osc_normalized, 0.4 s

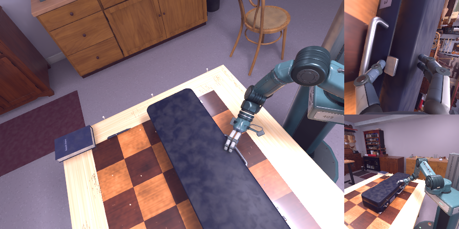R 332 -349 875, 80 -22 -56, 54 -14 83, 64, tips 0 -40 122, 10 39 123, -10 39 123. Camera 722 -297 1694, -48 -34 -81, -35 92 -18

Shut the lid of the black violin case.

[-0.002, 0.001, -0.026, 0.000, 0.000, 0.000, -0.17, 0.000, 0.000, 0.000, 0.000, 0.000, 0.000, 0.000, 0.000, 0.000]
